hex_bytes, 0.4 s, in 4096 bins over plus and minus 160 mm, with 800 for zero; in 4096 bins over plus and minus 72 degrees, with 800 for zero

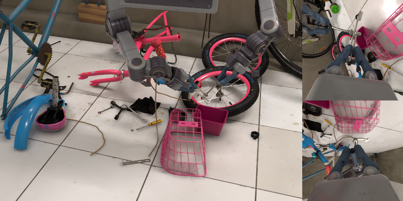R 276 636 1107, -62 77 -14, 29 6 -95, 9. L 163 661 1092, 74 61 27, -60 79 -11, 3. Base. Camera 952, 1 55 83, 100 -2 0

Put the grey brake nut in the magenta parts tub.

B27636AE78909997D4EDF81E89D7E683386A7FBFFF800800800
